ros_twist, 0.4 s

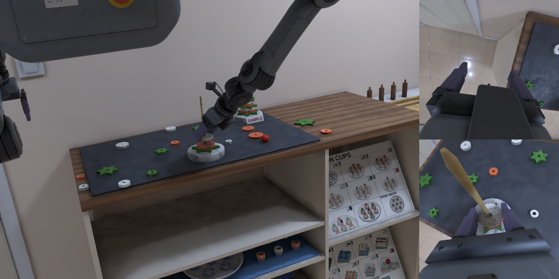R 371 -332 84, 61 36 -71, 50 -86 0, 53. L 511 227 210, 29 0 -96, 0 -100 0, 94. Base. Camera -824 73 513, 89 -31 -34, -36 -93 -10

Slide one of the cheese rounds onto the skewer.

right_twist: {linear: {x: 0.001, y: 0.000, z: -0.035}, angular: {x: 0.00, y: 0.00, z: 0.00}}
right_gripper: {position: 0.067}
left_twist: {linear: {x: 0.000, y: 0.000, z: 0.000}, angular: {x: 0.00, y: 0.00, z: 0.00}}
left_gripper: {position: 0.094}
cmd_vel: {linear: {x: 0.000, y: 0.000}, angular: {z: 0.000}}
